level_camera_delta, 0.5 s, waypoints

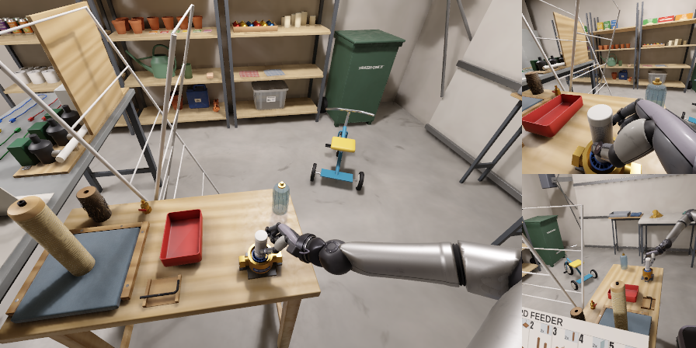R 2 547 350, -80 61 -3, -7 -4 100, 15, tips 11 20 104, 12 57 105, 6 38 52, -8 37 47. Base. Camera 651, 0 66 75, 100 0 0

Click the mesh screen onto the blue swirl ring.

R500494499500500500485t504537483i508463480m500500500r500500500 B500500500
